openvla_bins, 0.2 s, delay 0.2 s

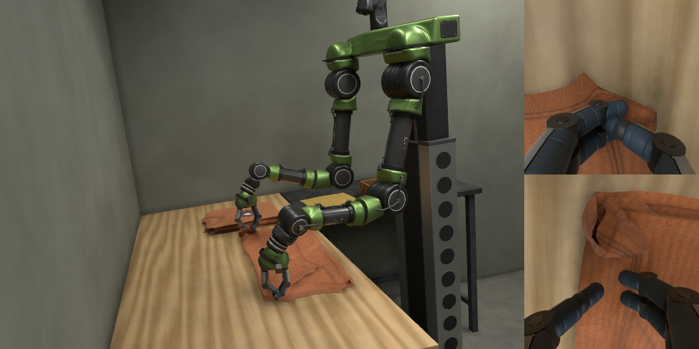R -52 216 1886, 12 97 20, 91 -18 37, 15, tips 0 -16 146, 12 15 147, -12 15 147. L 48 360 1376, 12 97 20, -99 13 -4, 0, tips 0 -5 139, 12 7 141, -12 8 141. Base. Camera 646, -12 -97 -20

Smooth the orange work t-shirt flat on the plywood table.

128 128 128 128 128 128 30 128 128 128 128 128 128 128 128 128 129 129 125 128 127 128 0 128 128 128 128 128 128 128 128 128 128 128 128
